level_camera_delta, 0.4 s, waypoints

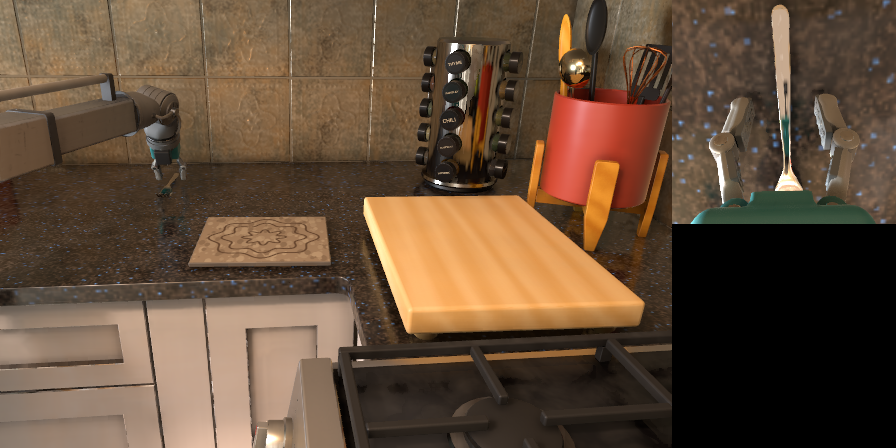R -368 374 1178, -6 89 45, 99 1 11, 41. Camera 1309, 1 38 92, 100 -2 0

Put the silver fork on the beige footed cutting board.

R499504499
